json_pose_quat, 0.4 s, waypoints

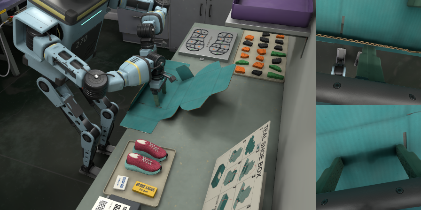R 524 -43 816, 10 1 -99, 7 -100 0, 91. L 414 84 874, 17 -16 -97, 4 -98 17, 0. Base. Camera 999 -1089 1751, -32 69 -65, 91 40 -3
{"right": {"position": [0.524, -0.043, 0.816], "rotation": [0.002, -0.998, -0.033, -0.050], "gripper": 0.091}, "left": {"position": [0.414, 0.084, 0.874], "rotation": [0.085, 0.992, 0.030, 0.083], "gripper": 0.000}, "base": [0.000, 0.000, 0.000]}

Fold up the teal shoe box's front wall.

{"right": {"position": [0.521, -0.045, 0.806], "rotation": [0.004, -0.998, -0.035, -0.044]}, "left": {"position": [0.457, 0.088, 0.843], "rotation": [0.119, 0.990, 0.035, 0.065]}}
